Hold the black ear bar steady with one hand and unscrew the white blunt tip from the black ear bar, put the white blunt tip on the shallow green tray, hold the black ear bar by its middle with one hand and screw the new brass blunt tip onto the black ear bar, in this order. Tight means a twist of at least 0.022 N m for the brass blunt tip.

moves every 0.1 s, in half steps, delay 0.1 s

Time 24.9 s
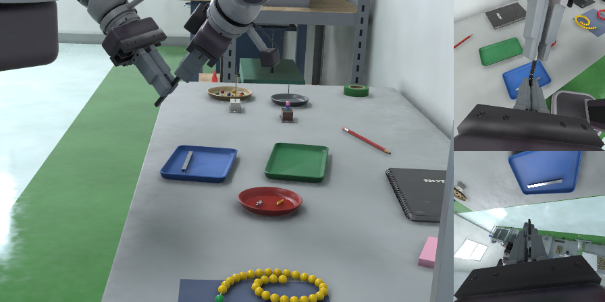C518 R485561543452570553469544415013e492457492 L479571551560570461435514425006e419468551

hold
hold
R497498500512482487500
R497498500534448461500
R497498497552422442500
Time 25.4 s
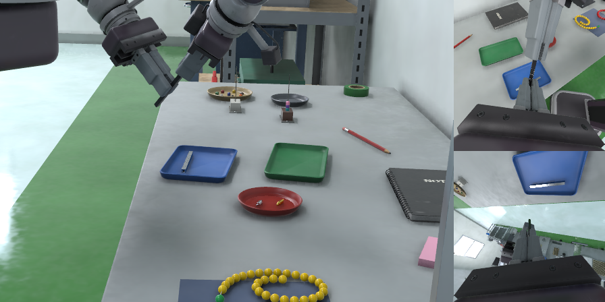C518 R485561543452570553481551416005e491457492 L479571551560570461435514425006e419468551

R497498497558414434500
R497498497560414433500
R499498499558414434500
R499498499558412434500
R499498499558414434500
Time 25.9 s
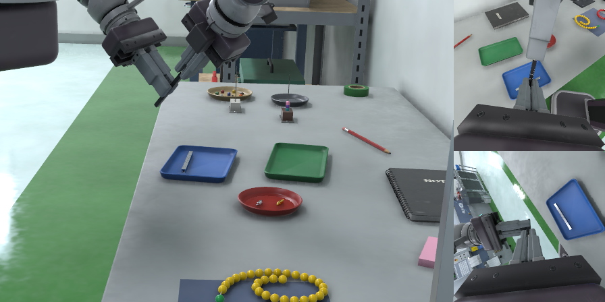C518 R485560543452570553567568471005e490458491 L479571551560570461435514425006e419468551

R497500497560414433500
R497500497558414431500
R500500497557414433500
R500498497557412433500
R500500497557412433500
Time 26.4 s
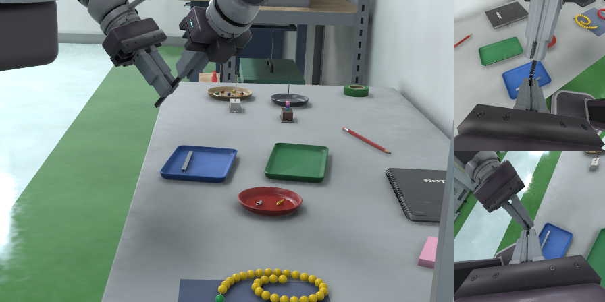C518 R484560543452569554581510558005e489459489 L479571551560570461435514425006e420468551

R499500499558414431500
R499500499558414431500
R499498499557414433500
R501498499557414433500
R500500500557414433500
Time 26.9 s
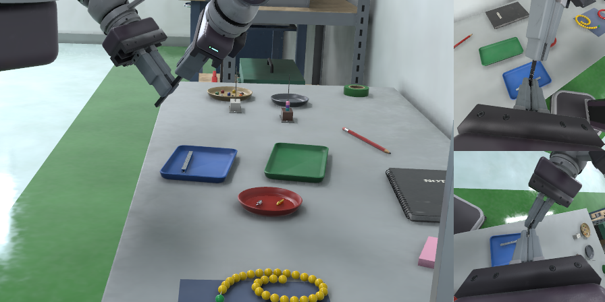C518 R484560543452570553503441580005e486460487 L479571551560570461435514425006e420468551

R500500500558414431500
R500498500560412433500
R500498500560414433500
R500498500557416433500
R500498500557416433500
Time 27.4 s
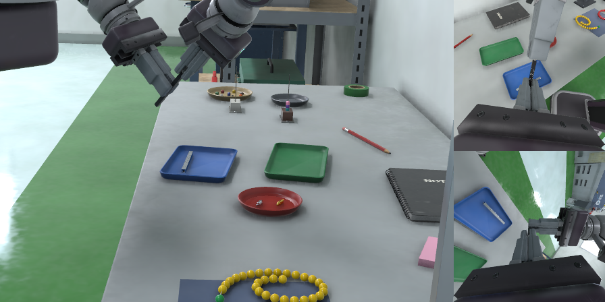C518 R484561543452569554423437512005e484463485 L479571551560570461436514425006e419468551

R500498500558414431500
R499498499560414433500
R497498500560414433500e493508493
R497498500546432448500
R497498500524466473500
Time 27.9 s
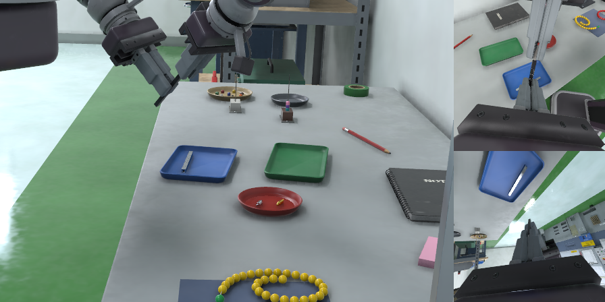C518 R484561543452570554428504431005e481465482 L479571551560570461435514425006e419468552

R499498499507490493500
hold
hold
R497498500500502500510
R497498500500502500508
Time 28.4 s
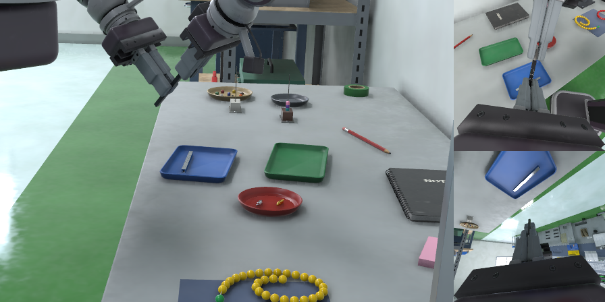C518 R485561543452570553435512425005e481466482 L479571551560570461435514425006e419468551

hold
hold
R499498499488518513500
R499498499466552539500
R499498499448576558500
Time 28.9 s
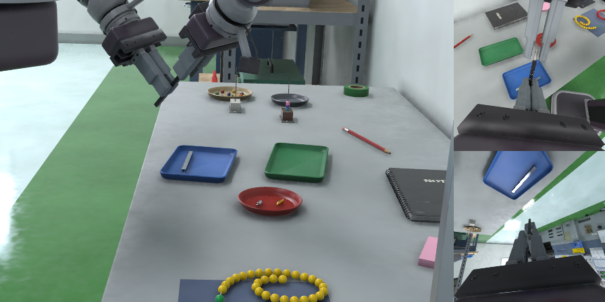C518 R485560543453570554427503432013e481465482 L479571551560570461435514425006e419468551

R499500499443586567500
R499498499442586569500
R499498499442586566500
R499498499442586566500
R499498499442586566500
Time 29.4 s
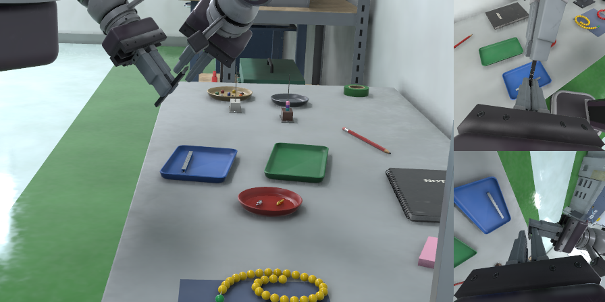C518 R485560543453570553423438513013e484463485 L479571551560570461435514425006e419468551

R497498497443586567500
R499498499443586567500
R499498499442586566500
R499500499442586566500
R497498500442588566500
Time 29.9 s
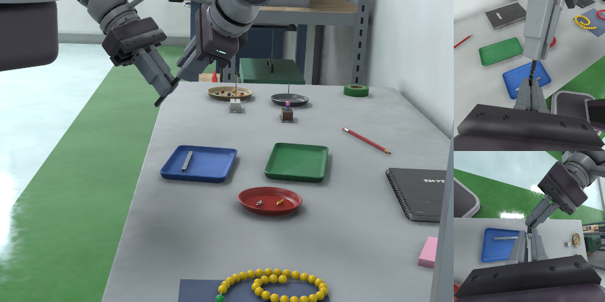C518 R485560543452570553504441581013e487460487 L479571551560570461435514425006e419468551

R497498500442586566500
R499498499443586567500
R499498499443586567500
R499498499442588566500
R499498499443586564500
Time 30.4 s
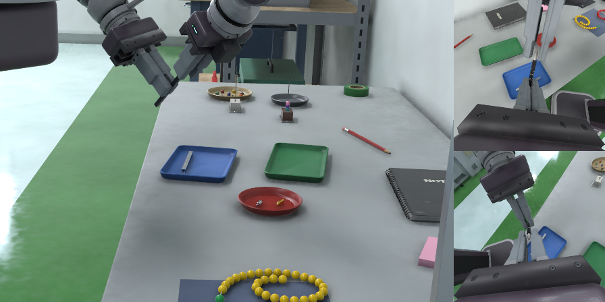C518 R485560543452570553580510559013e489459489 L479571551560570461435514425006e419468551

R497500497442588566500
R497498497442586566500
R497498500442586566500
R497498500442586566500
R499498499443586564500
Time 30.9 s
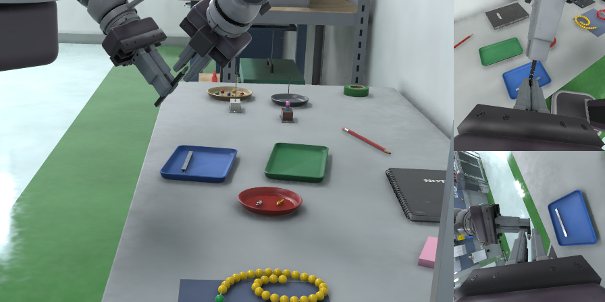C518 R484561543452570553567568470013e490457491 L479571551560570461435514425006e419468551

R499498499443586564500
R499498499442586566500
R499500499442586566500
R499500499455568551500
R499498499476536527500
